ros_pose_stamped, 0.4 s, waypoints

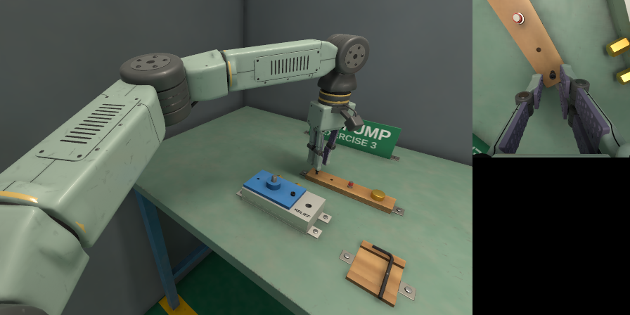R 748 -326 60, 0 0 -100, -46 89 0, 21. Camera 221 -183 373, 85 12 -52, 13 -99 -1
pose: {position: {x: 0.7477, y: -0.3260, z: 0.0598}, orientation: {x: -0.235, y: 0.972, z: 0.001, w: 0.001}}
gripper: {position: 0.0215}

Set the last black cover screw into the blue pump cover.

pose: {position: {x: 0.7478, y: -0.3257, z: 0.0428}, orientation: {x: -0.248, y: 0.969, z: 0.000, w: 0.002}}
